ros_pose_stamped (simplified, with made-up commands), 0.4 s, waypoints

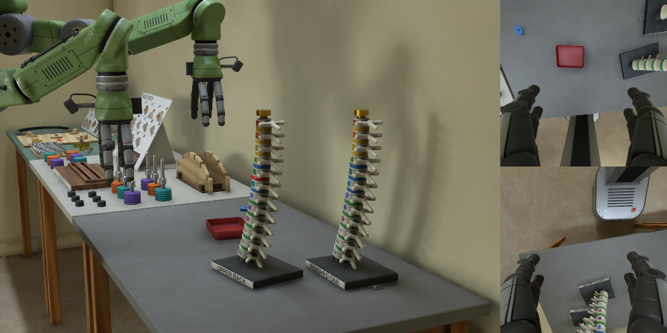R 313 -341 266, 0 1 -100, 0 100 1, 126, tips 18 -74 147, 18 74 147, -18 74 147, -18 -74 147. L 562 -8 316, 0 0 -100, 0 -100 0, 126, tips 18 74 147, 18 -74 147, -18 -74 147, -18 74 147. Base. Camera 213 -1712 520, 25 95 -19, 97 -26 -1
right_pose: {position: {x: 0.3130, y: -0.3409, z: 0.2655}, orientation: {x: 0.000, y: -1.000, z: -0.003, w: 0.001}}
right_gripper: {position: 0.1261}
right_thumb: {thumb_x: 0.0184, thumb_y: -0.0738, thumb_z: 0.1467}
right_index: {index_x: 0.0184, index_y: 0.0736, index_z: 0.1467}
right_middle: {middle_x: -0.0184, middle_y: 0.0736, middle_z: 0.1467}
right_ring: {ring_x: -0.0184, ring_y: -0.0736, ring_z: 0.1467}
left_pose: {position: {x: 0.5617, y: -0.0082, z: 0.3158}, orientation: {x: -1.000, y: 0.000, z: 0.001, w: 0.002}}
left_gripper: {position: 0.1261}
left_thumb: {thumb_x: 0.0184, thumb_y: 0.0740, thumb_z: 0.1466}
left_index: {index_x: 0.0184, index_y: -0.0741, index_z: 0.1465}
left_middle: {middle_x: -0.0184, middle_y: -0.0741, middle_z: 0.1465}
left_ring: {ring_x: -0.0184, ring_y: 0.0741, ring_z: 0.1465}
base: {forward: 0.0000, left: 0.0000, turn_left: 0.000}

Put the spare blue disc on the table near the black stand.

right_pose: {position: {x: 0.3121, y: -0.3361, z: 0.2675}, orientation: {x: 0.000, y: -1.000, z: 0.000, w: 0.001}}
left_pose: {position: {x: 0.5607, y: -0.0030, z: 0.3164}, orientation: {x: -1.000, y: 0.000, z: 0.001, w: 0.000}}
base: {forward: -0.0001, left: 0.0007, turn_left: 0.000}
